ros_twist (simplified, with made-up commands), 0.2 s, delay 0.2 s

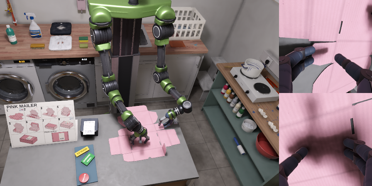R 584 -49 19, 0 -1 -100, -23 -97 1, 70, tips 0 -44 145, 12 43 147, -12 44 147. L 491 163 40, 1 -48 -88, 1 -88 48, 38, tips 0 26 146, 12 -28 147, -12 -30 147. Base. Camera 1363 -410 1354, -66 27 -70, 28 95 9

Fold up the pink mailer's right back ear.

right_twist: {linear: {x: 0.000, y: 0.000, z: 0.000}, angular: {x: 0.00, y: 0.00, z: 0.00}}
right_gripper: {position: 0.071}
right_thumb: {thumb_x: 0.000, thumb_y: 0.000, thumb_z: -0.005}
right_index: {index_x: 0.000, index_y: 0.006, index_z: -0.004}
right_middle: {middle_x: 0.000, middle_y: -0.006, middle_z: -0.004}
left_twist: {linear: {x: -0.001, y: -0.072, z: 0.064}, angular: {x: 0.00, y: 0.00, z: 0.00}}
left_gripper: {position: 0.022}
left_thumb: {thumb_x: 0.000, thumb_y: 0.000, thumb_z: 0.000}
left_index: {index_x: 0.000, index_y: 0.005, index_z: -0.003}
left_middle: {middle_x: 0.000, middle_y: 0.009, middle_z: -0.002}
cmd_vel: {linear: {x: 0.000, y: 0.000}, angular: {z: 0.00}}
